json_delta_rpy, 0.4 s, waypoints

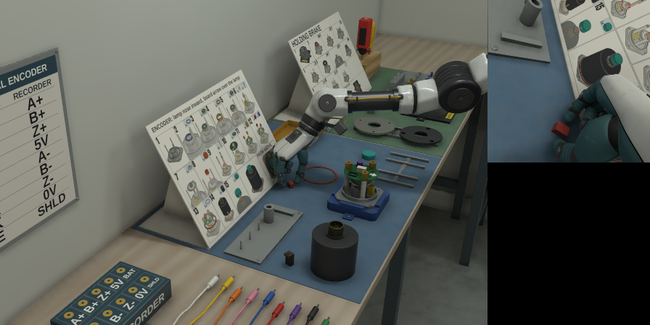R 612 -408 16, 0 0 -100, 97 24 0, 14, tips 15 27 124, 15 67 126, 6 44 74, -10 40 66, -22 39 60. Base. Camera 1015 934 797, -18 -87 -46, -98 20 0

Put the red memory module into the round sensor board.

{"arm": {"position": {"x": -0.4, "y": -0.4, "z": -0.1}, "rotation": {"roll": -0.1, "pitch": 0.0, "yaw": -0.1}, "grip": 0.07, "thumb": {"thumb_x": 0.0, "thumb_y": 4.0, "thumb_z": 0.0}, "index": {"index_x": 0.0, "index_y": -5.0, "index_z": 0.0}, "middle": {"middle_x": -0.1, "middle_y": 0.1, "middle_z": 0.0}, "ring": {"ring_x": -0.1, "ring_y": 0.5, "ring_z": -0.5}, "little": {"little_x": 0.2, "little_y": -0.1, "little_z": 0.0}}}
